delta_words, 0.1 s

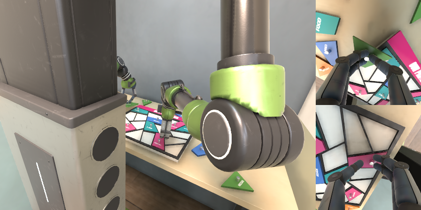R 63 394 595, -4 100 -2, -7 -2 -100, 22, tips 0 -20 145, 12 19 146, -12 19 146. L -155 386 923, 0 100 0, 97 0 25, 1, tips 0 9 146, 12 -7 146, -12 -10 147. Base. Camera 1267, 3 40 92, 100 -8 0

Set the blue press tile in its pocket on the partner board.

R right 61 up 3 away 3 cw 31 tipright 1 open 1t500500500i500500500m500501500 L left 1 near 70 tipnear 1 cw 22 close 1t500497499i500502499m500504499 B500500500
